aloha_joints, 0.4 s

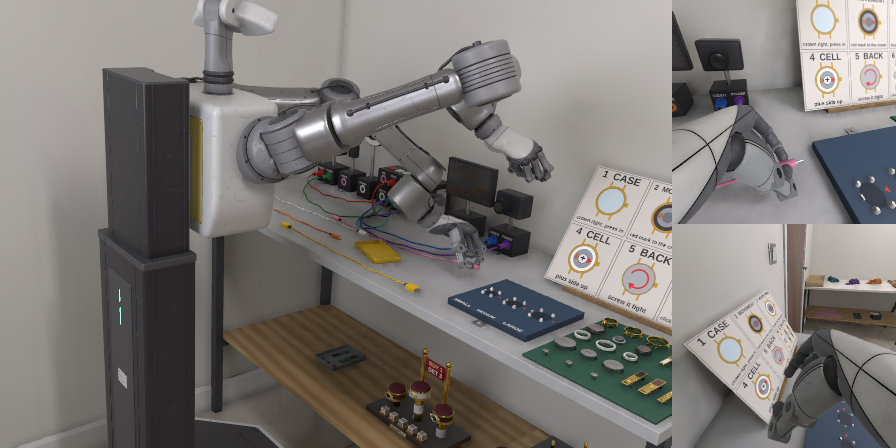R joints 113 79 -106 108 -116 87 -28, 641 -401 256, 58 0 -82, 0 -100 0, 22, tips 15 24 122, 17 77 124, 7 47 80, -11 44 71. L joints 99 0 -95 74 -135 49 -45, 553 -338 32, 2 -58 -81, -100 -3 0, 0, tips 18 -40 122, 19 -61 123, 7 -48 70, -11 -45 62. Torso joints 635. Base. Camera -718 -1358 655, 60 73 -32, 78 -62 6
[1.729, 0.008, -1.652, 1.300, -2.355, 0.860, -0.783, 0.00, 0.018, -0.040, 0.122, 0.019, -0.061, 0.123, 0.007, -0.048, 0.070, -0.011, -0.045, 0.062, 1.964, 1.379, -1.844, 1.887, -2.022, 1.526, -0.485, 0.21, 0.015, 0.024, 0.122, 0.017, 0.077, 0.124, 0.007, 0.047, 0.080, -0.011, 0.044, 0.071, 0.635, 0.000, 0.000, 0.000]

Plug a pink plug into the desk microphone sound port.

[1.756, 0.088, -1.646, 1.417, -2.352, 0.936, -0.724, 0.00, 0.019, -0.056, 0.115, 0.022, -0.045, 0.115, 0.007, -0.048, 0.070, -0.011, -0.045, 0.062, 1.964, 1.379, -1.844, 1.888, -2.023, 1.527, -0.484, 0.21, 0.015, 0.024, 0.122, 0.017, 0.077, 0.124, 0.007, 0.047, 0.080, -0.011, 0.044, 0.071, 0.635, 0.000, 0.000, 0.000]
